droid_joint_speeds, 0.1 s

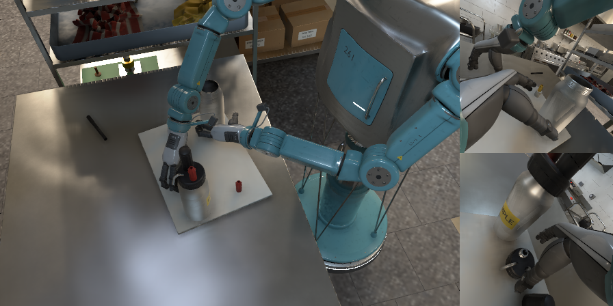R joints 92 11 -141 55 -41 12 162, 615 -108 908, 0 0 -100, 80 60 0, 96, tips 15 -12 123, 23 106 124, 6 106 125. L joints 30 -1 -53 75 44 -25 48, 447 -192 954, -17 -88 -44, -98 19 0, 96, tips 15 12 123, 21 -106 124, 4 -106 125. Torso joints 405. Base. Camera 758 554 1888, -25 -53 -81, -89 46 -3

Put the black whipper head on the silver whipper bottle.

[-0.07, 0.00, 0.06, -0.09, 0.00, 0.03, -0.06, 0.00, 0.000, 0.000, 0.000, 0.000, 0.000, 0.000, 0.000, 0.000, 0.000, -0.01, -0.06, 0.01, -0.04, -0.06, 0.00, 0.01, 0.00, 0.000, 0.000, 0.000, 0.000, 0.000, 0.000, 0.000, 0.000, 0.000, 0.000, 0.000, 0.000, 0.00]
